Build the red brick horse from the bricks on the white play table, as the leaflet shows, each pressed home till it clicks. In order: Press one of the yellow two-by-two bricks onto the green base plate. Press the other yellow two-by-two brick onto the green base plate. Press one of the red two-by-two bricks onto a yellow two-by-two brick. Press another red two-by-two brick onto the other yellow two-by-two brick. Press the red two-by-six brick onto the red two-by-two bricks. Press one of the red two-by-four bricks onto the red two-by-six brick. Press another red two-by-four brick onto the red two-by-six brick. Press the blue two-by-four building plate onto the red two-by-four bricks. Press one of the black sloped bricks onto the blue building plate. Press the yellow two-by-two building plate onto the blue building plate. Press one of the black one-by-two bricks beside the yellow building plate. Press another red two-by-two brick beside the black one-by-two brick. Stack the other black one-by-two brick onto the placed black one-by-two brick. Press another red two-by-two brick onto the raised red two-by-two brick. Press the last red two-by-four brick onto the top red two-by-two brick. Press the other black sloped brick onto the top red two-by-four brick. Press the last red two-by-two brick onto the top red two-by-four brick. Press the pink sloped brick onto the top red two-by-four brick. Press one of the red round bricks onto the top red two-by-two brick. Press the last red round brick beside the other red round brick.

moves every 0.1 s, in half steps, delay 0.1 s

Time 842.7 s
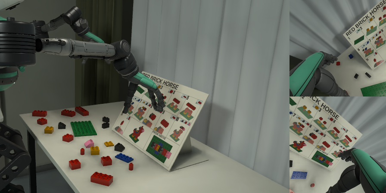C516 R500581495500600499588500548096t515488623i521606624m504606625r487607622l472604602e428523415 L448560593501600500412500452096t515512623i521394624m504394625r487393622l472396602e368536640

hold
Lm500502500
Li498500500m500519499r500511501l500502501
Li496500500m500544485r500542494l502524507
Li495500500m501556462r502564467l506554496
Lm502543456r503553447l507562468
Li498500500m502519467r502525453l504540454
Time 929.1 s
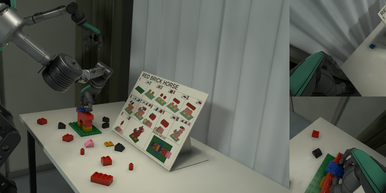C516 R438616577493598484447510584024t517520607i517573607m507545563r490542556l478541551e437553487 L436553649500600500405500468029t515483624i515423625m506456574r490460566l479461559e332530638

hold
R500500498i500501501
R500492498e507494494
R500482498e511490494
R502480500504500499500t500506499i500495500m500499511r500498510l501498508
R502488500507500496500t500512499i501489500
R504494499509500496500i501488500
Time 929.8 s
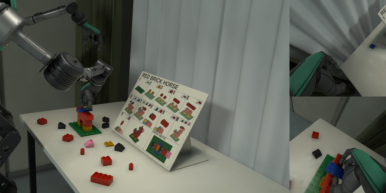C516 R438612577493599486447508584020t517523607i517572608m507544568r490540561l479540555e438552484 L436553650500600500405500469029t515483624i515423625m506456574r490460566l479461559e332530638

R502498500509500496500t500500499i500500499
R500502498509500496500t500500499i500499498m500500499r500500499l500500499
R500502498511500496500t500496500i500497500m500500501r499500500l500499500
R500500498511500496500t500501501i500496501
R498500498511498496500t500503501i500496501r500500501l500500501
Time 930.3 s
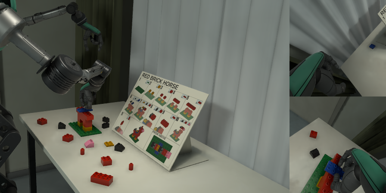C516 R439612577497600494447503585011t517528606i518565607m507544573r490540565l479539559e438553481 L436553650500600500405500469029t515483624i515423625m506456574r490460566l479461559e332530638

R500504498507498496500
R500512500t500504500
R500522500t501500499i501498499
R498532500t501503498i501496498m500500497r500500498l500500498
R500534498t501505497i501494498r500500497l501500497
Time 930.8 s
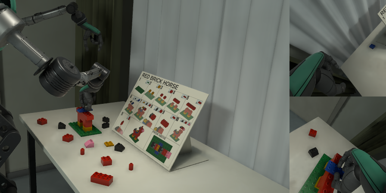C516 R439614578500600500446500584006t517531606i518561606m507544574r490540566l479539560e437554478 L435553649500600500405500468029t515483624i515423625m506456574r490460566l479461559e332530638

Ri500496501m500500497
Rm500500497r500500497l501501497
R497526496498500500500m500500497r500500497
hold
Rm500500497r500500497l500500498
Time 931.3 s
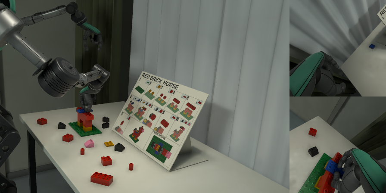C516 R439616578500600501446499584004t518532606i519558603m507544570r490540562l479540556e436555479 L435553649500600500405500469029t515483624i515423625m506456574r490460566l479461559e332530638

R497526496
R498514498m500500497r500500497l500500498 L499498496t501497500i501503500
R498498500 L497496486t501491499i501509499m500500498r500500498l500500498
R498486502m500500497r500501498l500501498 L489510466500506500500t500496500i500504500m500500501r500499500l500501500
R498476502t499504498i500497501 L479534439500514500500t500502500i500498500r500500501l500500501
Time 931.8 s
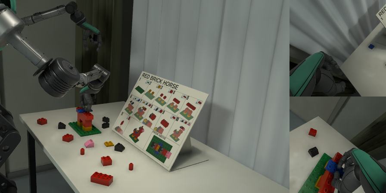C516 R439614578499600500446499584000t518535604i519556605m507544565r490540558l479540553e437555479 L434554646500600500405500470020t515477623i516429625m506456573r490460565l479461558e330531638

R498472500t500501500i500499501m500500499r500501500 L472554424500530500500r500500501l500500501
R500474498t499497502i499505502m500500504r500499502l500500503 L472564420500546500500
R503476493t500492503i499510502m499501507r500500505l501497504 L474568422500558500500
R505474485t500492503i499510501m499501508r500499505l500498506 L477570425498562500500
R512476461t500495501m500500506 L477570427498562500500
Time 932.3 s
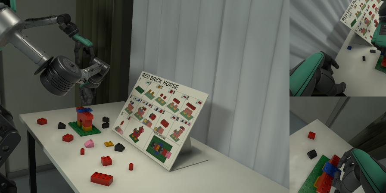C516 R439608577500600500446500584006t518532606i518561607m506544569r491540561l479539555e438553478 L428569627500600501400500507027t515482624i516424625m506456575r490460566l479461560e322532637

R521480431i499503500m500500502r500500502 L477570425498562500500
R526488407m500500502r500500502l500500502 L477568425500562500500
R532496394m500499502 L475568427500562500500
R532500387m500500501r499500502e497474403 L476570429500562500500
R532504387m500500501e493468405 L477572429498562500500
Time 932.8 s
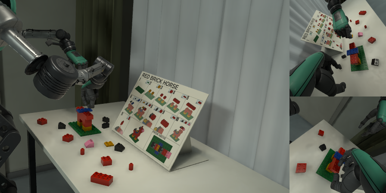C516 R447605552500600501446499584011t518529606i517566607m506544574r490540565l478539559e439549454 L421590605500600501424499565027t515482624i516424625m506456575r490460566l479461560e322540633

R533506389 L477570429498562500500
R533508389r500500501 L478570431500562500500
R533508389 L476572431500560500500
R533508389 L476574429500558500500
R535508389 L479572437500548500500
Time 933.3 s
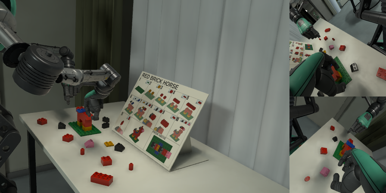C516 R454606525500600501446499584011t518529606i517566607m506544574r490540566l478539559e435541435 L416608588500600500465500594027t515482624i516424625m506456575r490460566l479461560e329548628

R535510389 L483568446500532500500
R533510389 L486554462500518500500
R531510392 L492538479
R529510400 L496522493
R526510415
